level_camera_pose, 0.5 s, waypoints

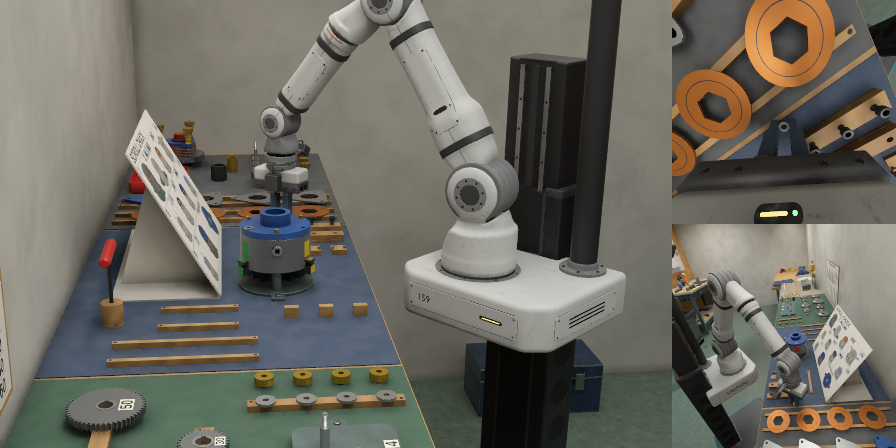R -115 596 1964, 0 100 0, 89 0 -45, 15. Base. Camera 611, 0 29 96, 100 -1 0
R471649741500600500589500455015 B500500500

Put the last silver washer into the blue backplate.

R474628727500600500585500448000
